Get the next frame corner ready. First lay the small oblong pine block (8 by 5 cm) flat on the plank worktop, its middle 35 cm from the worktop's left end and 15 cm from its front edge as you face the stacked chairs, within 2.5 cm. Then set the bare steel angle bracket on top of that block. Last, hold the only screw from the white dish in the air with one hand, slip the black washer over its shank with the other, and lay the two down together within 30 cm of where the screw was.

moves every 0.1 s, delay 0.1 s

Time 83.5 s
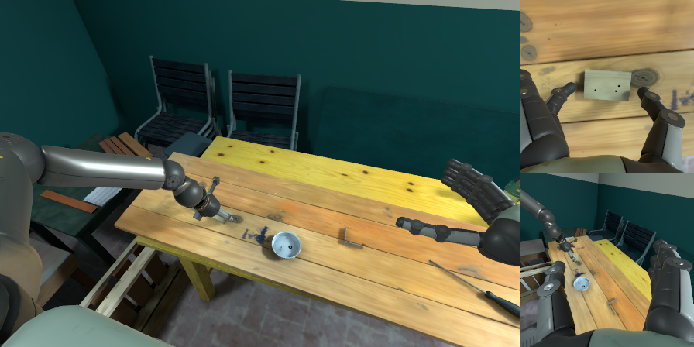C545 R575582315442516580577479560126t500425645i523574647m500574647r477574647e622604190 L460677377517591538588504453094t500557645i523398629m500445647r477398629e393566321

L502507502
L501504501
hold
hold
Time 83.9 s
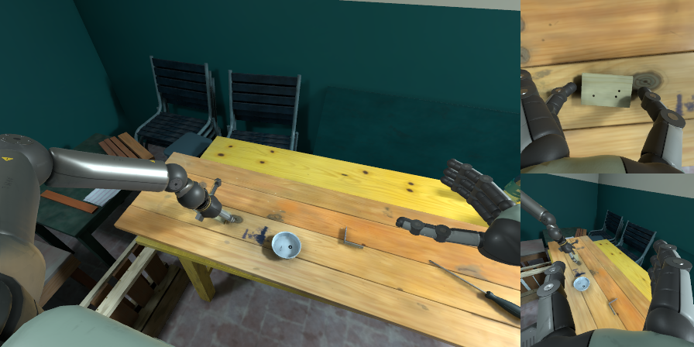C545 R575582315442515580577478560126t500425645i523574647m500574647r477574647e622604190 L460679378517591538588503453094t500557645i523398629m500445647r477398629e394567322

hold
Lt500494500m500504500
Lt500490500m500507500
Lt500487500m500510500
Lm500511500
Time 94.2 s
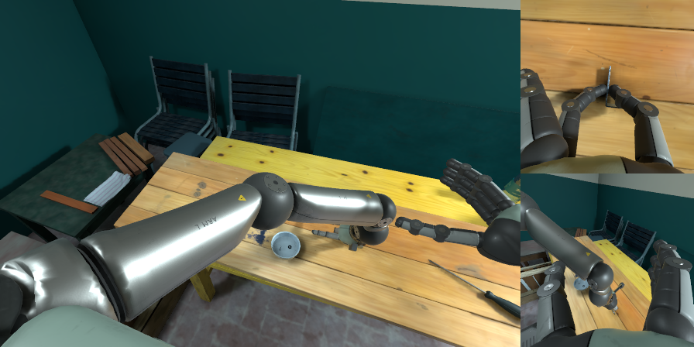C545 R574582315442515580577479560126t500425645i523574647m500574647r477574647e622604190 L571678355507588546595508469000t500510645i523401632m500493647r477398630e500581313

Lt500490494i500499499m500518490r500502501
Lt500483490i500502502m500528482r500505504
Li500505504m500526484r500507506
L499498499t500490495i500506505m500517491r500506505
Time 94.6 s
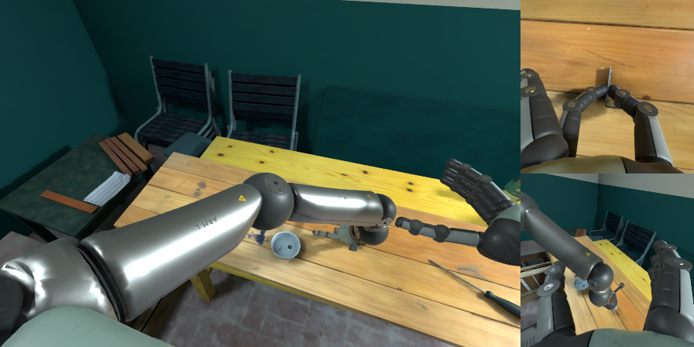C545 R574582315442515580577479560126t500425645i523574647m500574647r477574647e622604190 L571678355507588546595508469000t500509644i523403634m500495646r477402634e500581313

L499494499t500493497i500506504m500513494r500505503
L498489500i500505503r500504503
L495483501i500503502r500503502
L491478501r500504503
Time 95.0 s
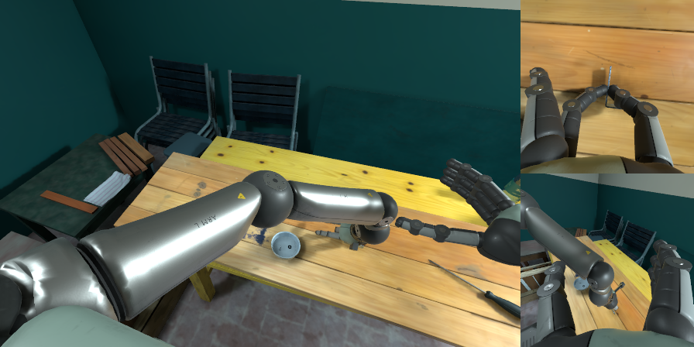C545 R574582315442515580577479560126t500425645i523574647m500574647r477574647e622604190 L571676355507588546595508469000t500509644i523412641m500494646r477410639e499580314

L481478503r500502501
L470481505
L459487507t500491496m500515493r500499499
L452493508t500489495m500518491
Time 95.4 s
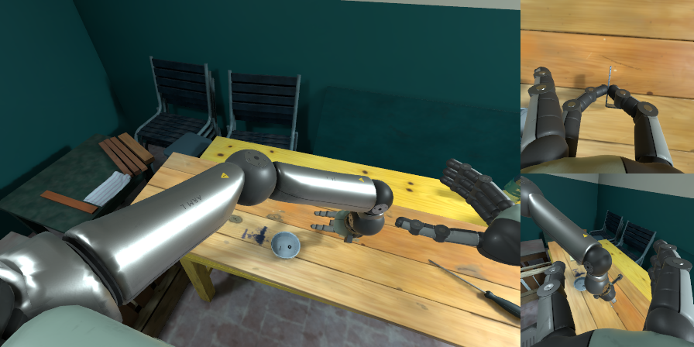C545 R574582315442515580577479560126t500425645i523574647m500574647r477574647e622604190 L562667357507588546595508469000t500509644i523414642m500494646r477415643e486573325

L448495509t500487494m500521489
L448495509t500488494m500518490
L448496509500500500500t500492497i500498499m500513494r500496498
L448497509
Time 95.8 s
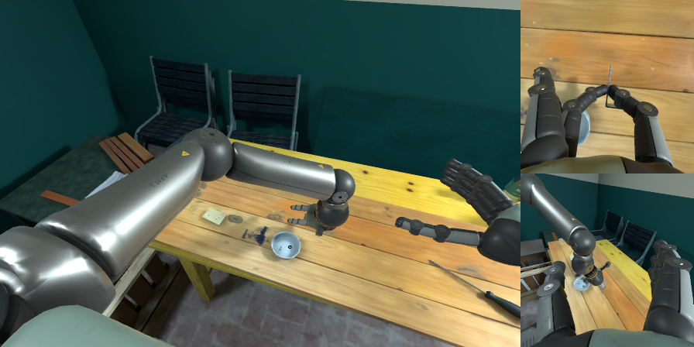C545 R574582315442515580577479560126t500425645i523574647m500574647r477574647e622604190 L540665361507588546595508469000t500509644i523414642m500495646r477416643e465570335

L448496509
L448496509
L448498509
L448498509
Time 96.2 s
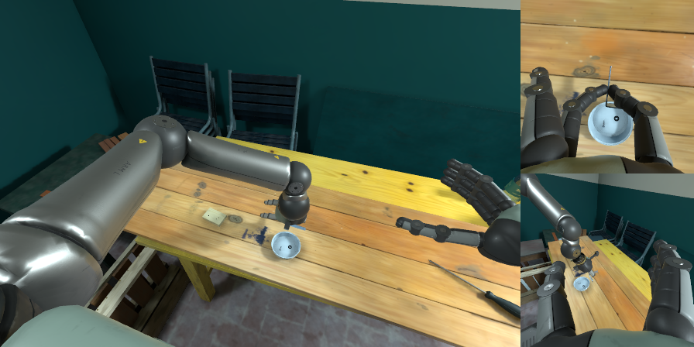C545 R574582315442515580577479560126t500425645i523574647m500574647r477574647e622604190 L520664364508588546595508469000t500509645i523412641m500495646r477412641e448568338

L449497509
L449498509
L448499509
L447499509
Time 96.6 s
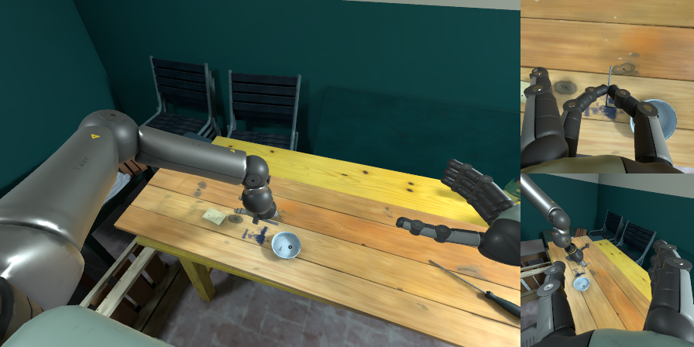C545 R575582315442515580577479560126t500425645i523574647m500574647r477574647e622604190 L495664369507588546595508469000t500509645i523412641m500495646r477412641e421564335

L449499509
L449500509
L449500508
L449501508
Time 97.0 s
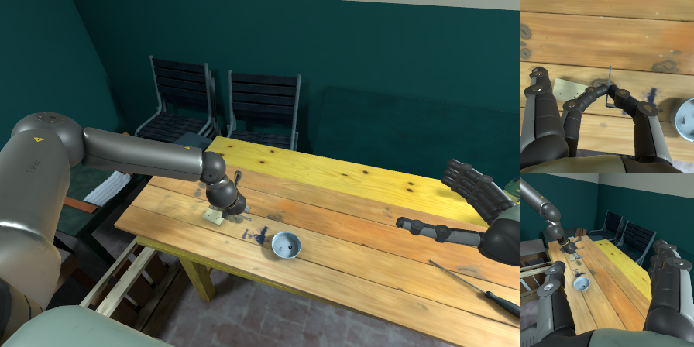C545 R575582315442515580577479560126t500425645i523574647m500574647r477574647e622604190 L476664373507588546595508469000t500509645i523412641m500495646r477412641e405562330

L453503508
L460506507
L471511504
L483513502e493502495
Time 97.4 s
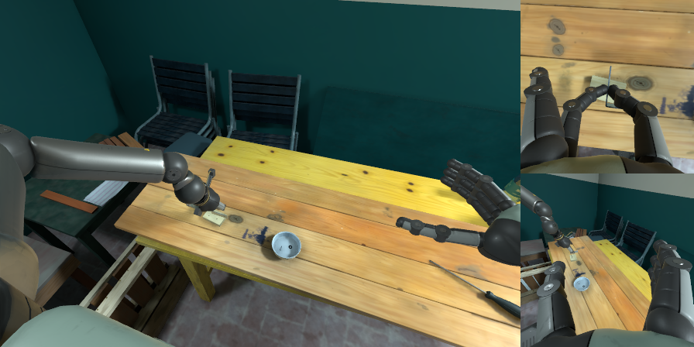C545 R575582315442515580577478560126t500425645i523574647m500574647r477574647e623604190 L455666377507588546595508469000t500509645i523412641m500495646r477412641e389562319

L492512501e501503500
L498508500e502502502
L500504499
hold
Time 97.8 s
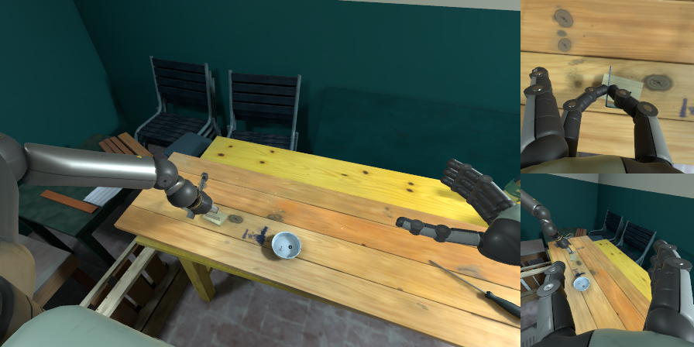C545 R575582315442516580577479560126t500425645i523574647m500574647r477574647e622604190 L451671378507588546595508469000t500509645i523412641m500495646r477412641e389563319

hold
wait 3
L501499499
hold
hold
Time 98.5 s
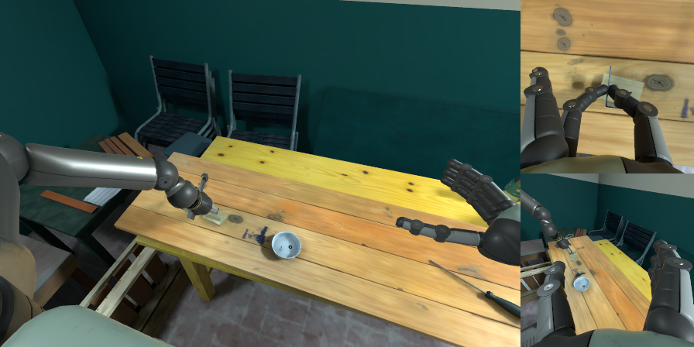C545 R575582315442515580577479560126t500425645i523574647m500574647r477574647e623604190 L451671378507588546595508469000t500509645i523412641m500495646r477412641e389563319

hold
L500501499
L500503500
L500506500
L501507501
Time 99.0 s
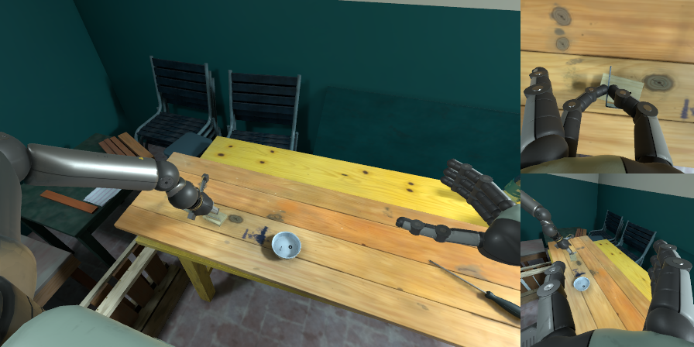C545 R575582315442515580577479560126t500425645i523574647m500574647r477574647e623604190 L452672378507588546595508469000t500509645i523412641m500495646r477412641e390564320

L500506501
L500504500t500494497m500510495
L500502499t500498499m500503499
Lt500501500m500499500
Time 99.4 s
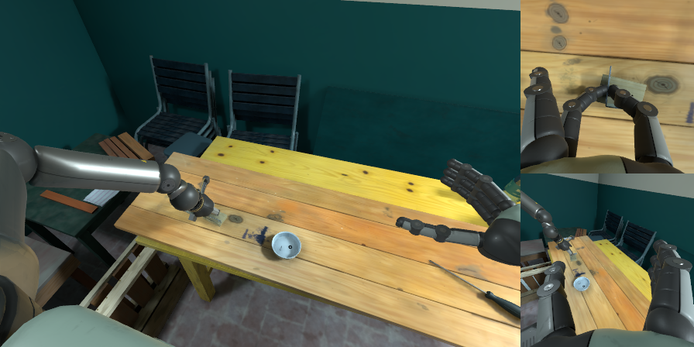C545 R575582315442516580577479560126t500425645i523574647m500574647r477574647e622604190 L452675378507588546595508469000t500509645i523412641m500494646r477412641e391565320

hold
Lt500501500
Lt500501500m500500499
Lt500503500m500497500
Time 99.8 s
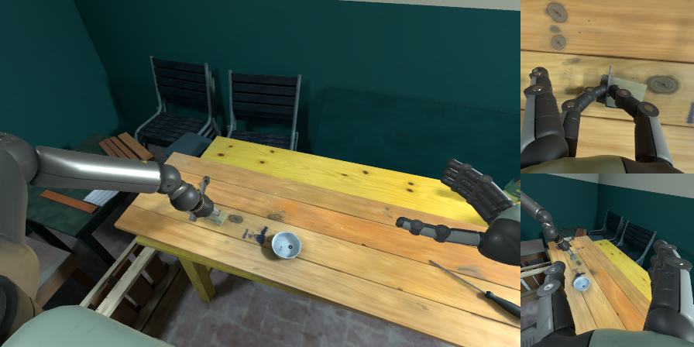C545 R575582315442515580577479560126t500425645i523574647m500574647r477574647e622604190 L452675378507588546595508469001t500511645i523412641m500493647r477412641e391565320

Lt500508500i500495497m500491500r500495497
Lt500512500i500491493m500489500r500492494
Li500491493m500492500r500494495
Lt500508500i500494495r500496497
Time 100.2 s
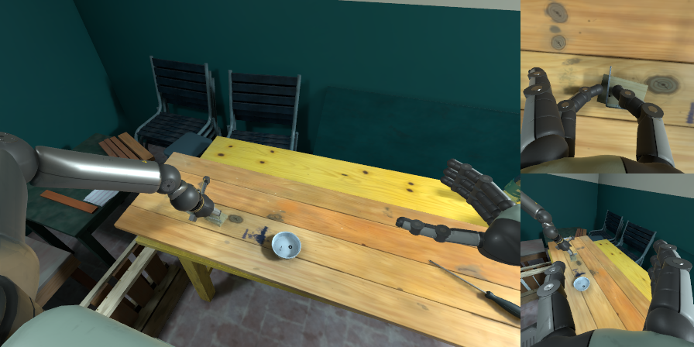C545 R575582315442515580577479560126t500425645i523574647m500574647r477574647e622604190 L452675378507588546595508469016t500518645i523408638m500484647r477408638e391565320

Lt500506500i500494496r500490491
L500499499
L500494498i500491492r500492493
L500488496r500494495
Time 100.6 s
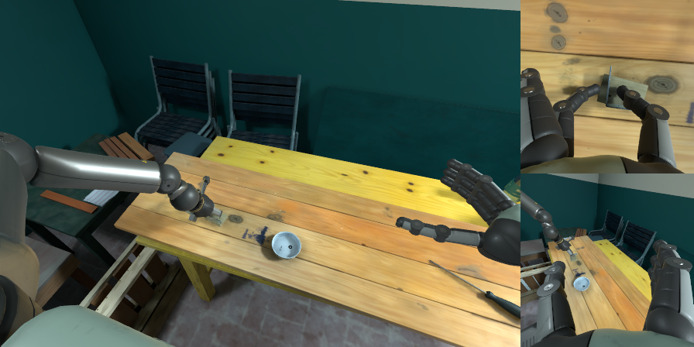C545 R575582315442516580577479560126t500425645i523574647m500574647r477574647e622604190 L452674378507588546595508469025t500524645i523402633m500482647r477403634e390564320

L504482493498500500500t500497501
L510477490496499501500t500500501i500498498m500495500
L521476487493497502500t500504500m500492500
L531480484489496503500t500508500m500489500r500499499
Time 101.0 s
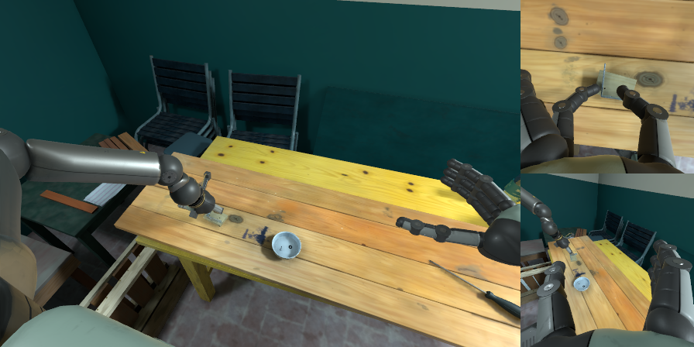C545 R575582315442515580577478560126t500425645i523574647m500574647r477574647e623604190 L457666374506591541595507471029t500524645i523398629m500478647r477398630e392561322

L539485483486495503500t500510500m500489500
L543489483485495504500t500512500m500488500e553492530
L545493481484495504500t500512500m500488500r500498498
L545494482484494503500t500513500m500488500r500498498
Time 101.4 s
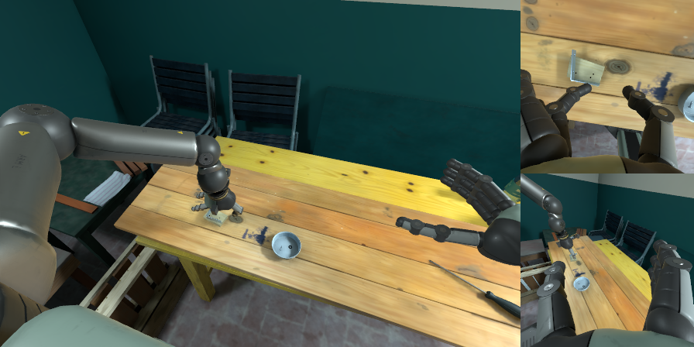C545 R575582315442516580577479560126t500425645i523574647m500574647r477574647e622604190 L472661367500597524597506475050t500534645i523398629m500467647r477399631e406558330

L545496481483494503500t500513500m500488500
L545498481483495503500t500513500m500488500e558498513
L544501481484496502500t500513500m500488500e560491510
L544502482484495502500t500513500m500488500e560495505
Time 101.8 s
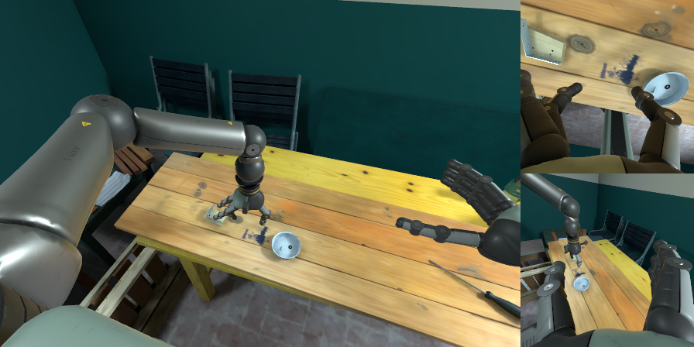C545 R575582315442515580577478560126t500425645i523574647m500574647r477574647e622604190 L491661358494600499598505482079t500549645i523398629m500452647r477399631e430558338

L544504482484495501500t500513500m500488500e558504501
L542505482484495501500t500513499m500488499e557507496
L538505483486496501500t500509499m500491499e554509492
L532506486488497501500t500506499e549513489
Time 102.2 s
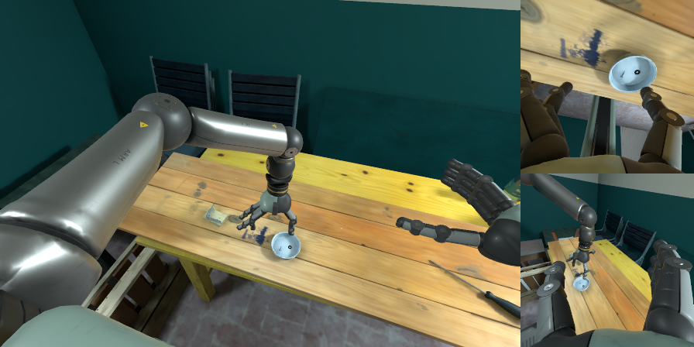C545 R574582315442515580577479560126t500425645i523574647m500574647r477574647e622604190 L512663350493596472599504489110t500564645i523398629m500437647r477399631e460559337

L522504490491497500500t500504500e535510490
L512502493495498499500m500499500e521506494
L504500497498499499500e510502497
L500500498499500500500
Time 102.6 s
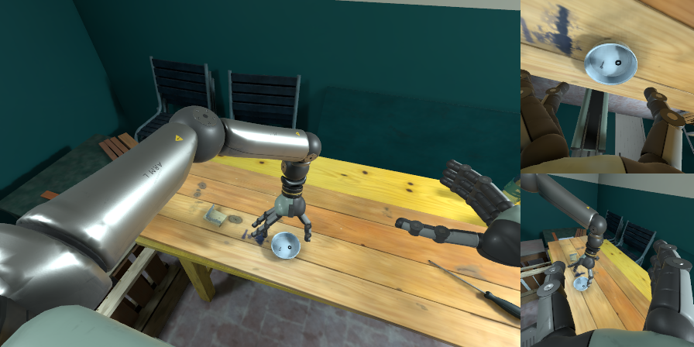C545 R574583315442515580577478560126t500425645i523574647m500574647r477574647e621604190 L519665347494593463600503492116t500568645i523398629m500434646r477399631e470562334

hold
hold
hold
hold
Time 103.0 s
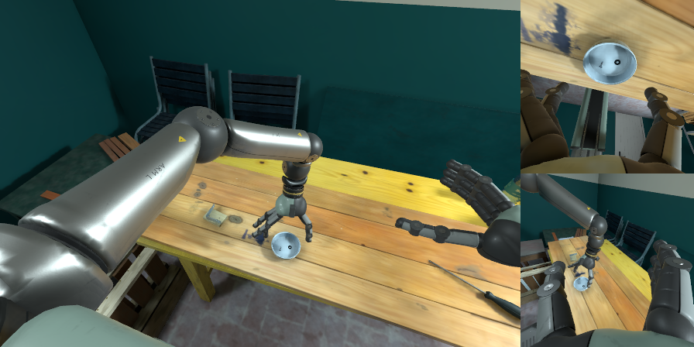C545 R574582315442515580577479560126t500425645i523574647m500574647r477574647e622604190 L520664346493593463600504491116t500568645i523398629m500434646r477399631e471562334

L497499499
hold
hold
L498500499
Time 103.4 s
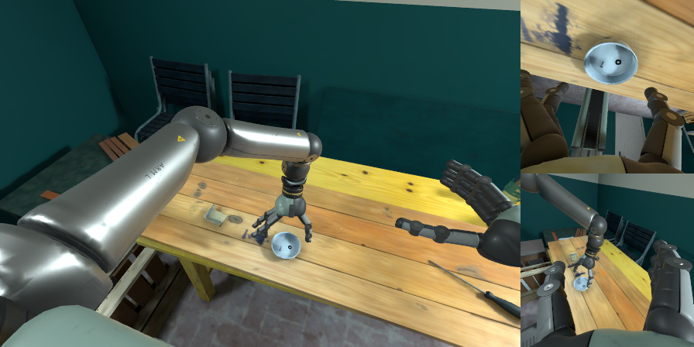C545 R574582315442515580577479560126t500425645i523574647m500574647r477574647e622604190 L519665346493593463600504491116t500568645i523398629m500434646r477399631e470562334

hold
L498499499
L499500499
L499504500
L499509500t500496500m500504501r500498498
L500514500t500493501i500503503m500510502r500501500
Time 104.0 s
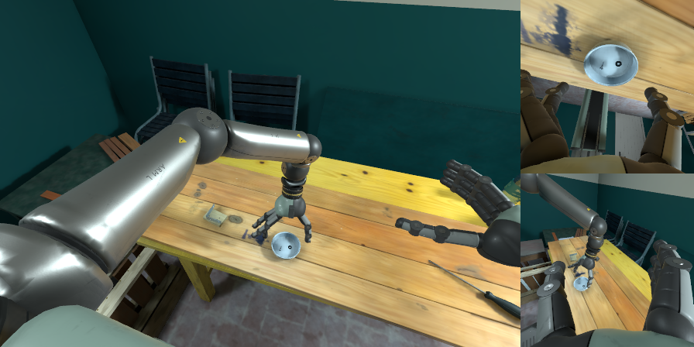C545 R574582315442515580577479560126t500425645i523574647m500574647r477574647e622604190 L519666347493593463600504491116t500568645i523398629m500434646r477399631e471562334

L500518500t500498500i500500501m500503501r500498498
L500520500i500499500m500498500r500496496
L499519500m500496499r500497498
L499515500r500497498
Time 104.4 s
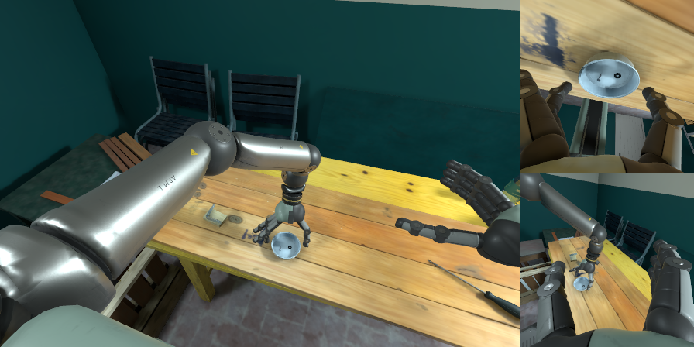C545 R574582315442515580577479560126t500425645i523574647m500574647r477574647e622604190 L520675347493593463600504491110t500565645i523398630m500437647r477400632e476569331

L499510499r500497497
L498506499
hold
L499500499r500496497
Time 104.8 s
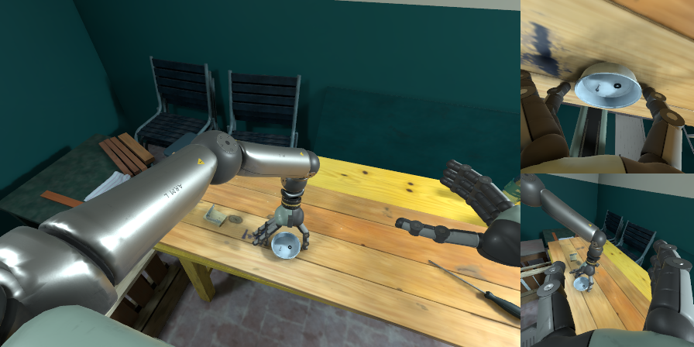C545 R574582315442515580577479560126t500425645i523574647m500574647r477574647e622604190 L519678347493593463600504491111t500565645i523397629m500436647r477400632e477572330

Lt500498500m500501500r500497497
Lt500495500m500505500
Lt500492500m500508500
Lt500490500m500510500
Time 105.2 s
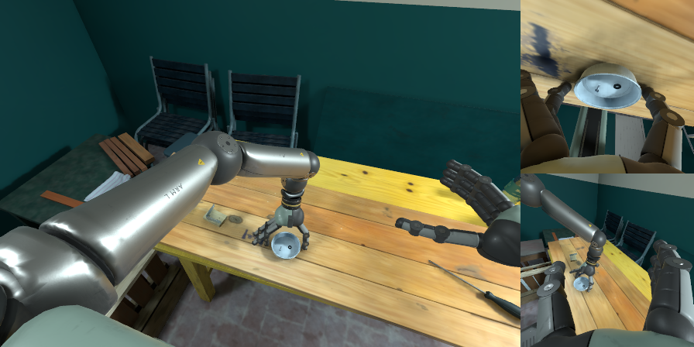C545 R574582315442515580577479560126t500425645i523574647m500574647r477574647e622604190 L520679347493593463600504491105t500562645i523397629m500439647r477398629e477572330

Lt500491500m500510500
Lm500505500
Lm500501500
Lt500501500i500502501m500508500r500502502
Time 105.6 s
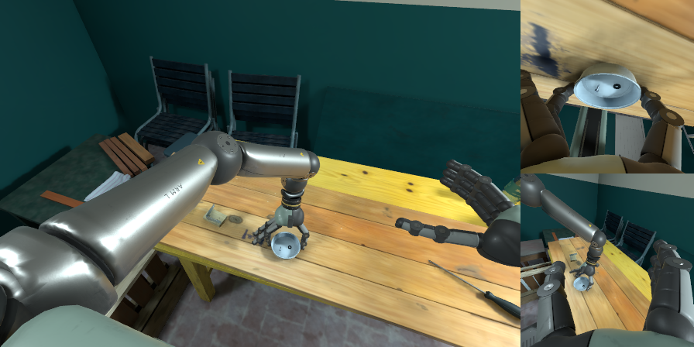C545 R574582315442515580577479560126t500425645i523574647m500574647r477574647e622604190 L520679347493593463600504491089t500554645i523397629m500447647r477397629e477572330

Lt500496501i500505504m500518500r500505504
Lt500491501i500506505m500525499r500506505
Lt500488501i500506505m500521499r500506505
L499495499502500500500t500482500i500506505m500524498r500506505
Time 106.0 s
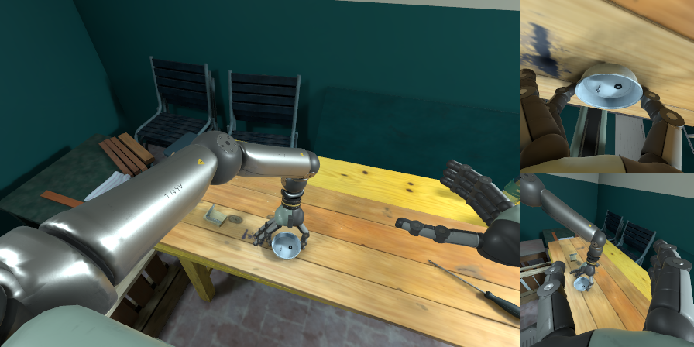C545 R574582315442515580577479560126t500425645i523574647m500574647r477574647e622604190 L520679347493593463600504491086t500556645i523403634m500452647r477403633e477572330

L501490499504501499500i500507505r500506505
L507485500508502499500t500483500i500507504r500507505
L513483502511502499500t500486500i500507504m500524497r500507504
L521482505514504498500t500486500i500507504m500525497r500506504
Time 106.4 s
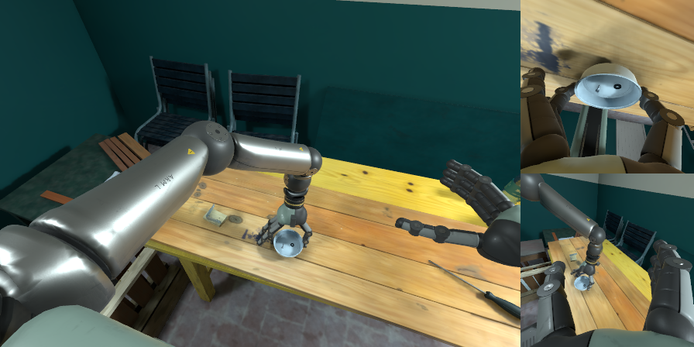C545 R574582315442515580577479560126t500425645i523574647m500574647r477574647e622604190 L523673348494596474599504490085t500553645i523412639m500451647r477411639e473566333

L527483506516505497500i500507504r500506504
L530485506517505497500i500507504r500506503
L530487507517505497500t500487500i500507503m500524497r500503501
L528491506517506497500
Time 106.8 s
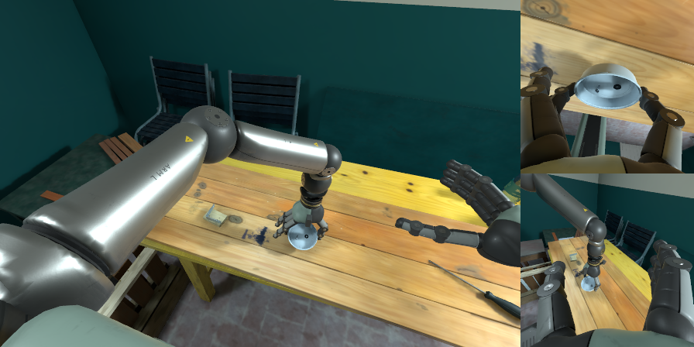C545 R574582315442515580577479560126t500425645i523574647m500574647r477574647e622604190 L536667352497600498598503483085t500554645i523419644m500451647r477418643e477560332

L527495505517506497500t500488501m500523498r500503501
L525499504517505496500t500489501m500521499r500505502
L524502503517504495500t500487501m500523498
L523503502518504495500t500485501m500524498
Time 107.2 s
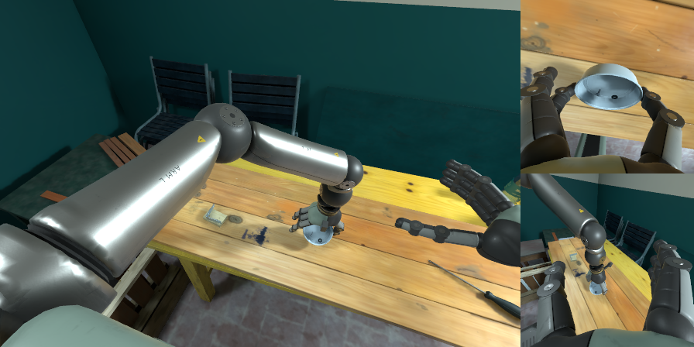C545 R574582315442515580577479560126t500425645i523574647m500574647r477574647e622604190 L548666355503597523597503476085t500554645i523422645m500452647r477421644e483558329

L522504502518505495500t500485500
L519504501517504495500
L514504499517503495500e510513493
L509504496518502494500e504518496
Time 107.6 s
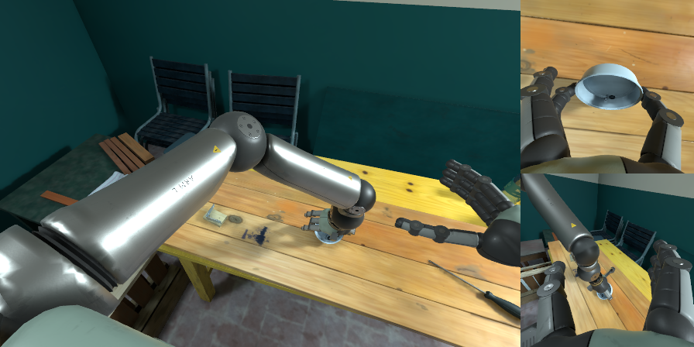C545 R574582315442515580577479560126t500425645i523574647m500574647r477574647e621604190 L556668356510589544596503471084t500554645i523422645m500452647r477422645e488560327

L503504494518501494500e502521496
L500503493518501494500e500523496
L500503493517501494500e500525495
L499503494517501494500e500527493
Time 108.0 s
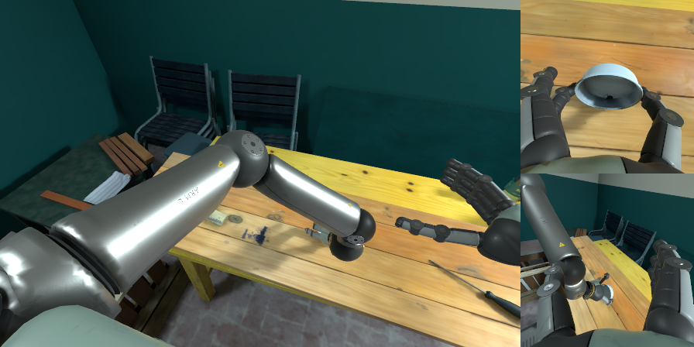C545 R574582315442515580577479560126t500425645i523574647m500574647r477574647e622604190 L558669354519571568595503470084t500554645i523422645m500452647r477422645e489570325

L499502495516500494500e500525493
L499501497514500495500e499523493
L500501499513500495500
L500500501512500496500e501516493
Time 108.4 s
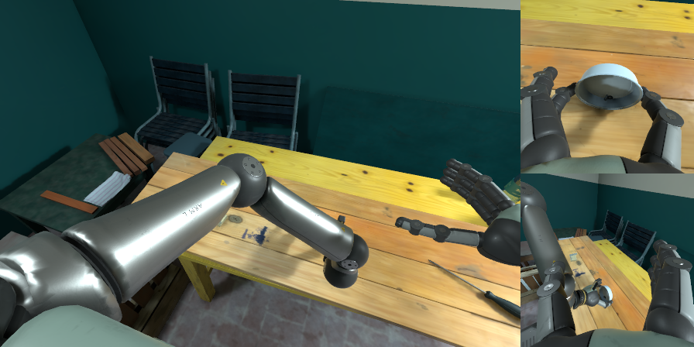C545 R574582315442515580577479560126t500425645i523574647m500574647r477574647e622604190 L559670353524555580595502470084t500554645i523422645m500452647r477422645e488578323

L500499501511500496500
L499500502511500496500e503511493
L500500503511500496500
L499500504511500496500
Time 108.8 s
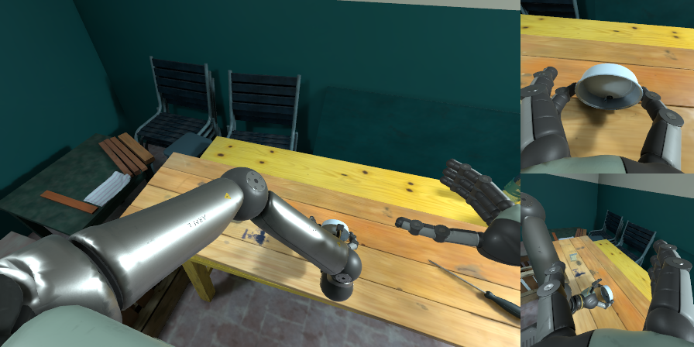C545 R574582315442515580577479560126t500425645i523574647m500574647r477574647e622604190 L559670354527540588595501470084t500554645i523422645m500452647r477422645e489584320

L500500504511500496500
L500501503510500497500
L500500503509500497500
L500499502506500498500
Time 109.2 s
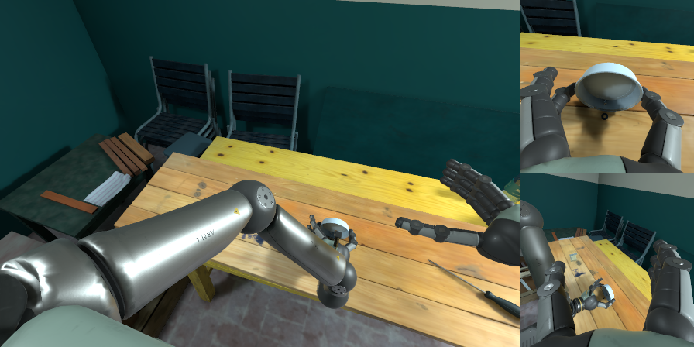C545 R574582315442515580577479560126t500425645i523574647m500574647r477574647e622604190 L560670356528524593596501471084t500554645i523422645m500452647r477422645e492588315

L500499501504500498500
hold
L499499500
hold
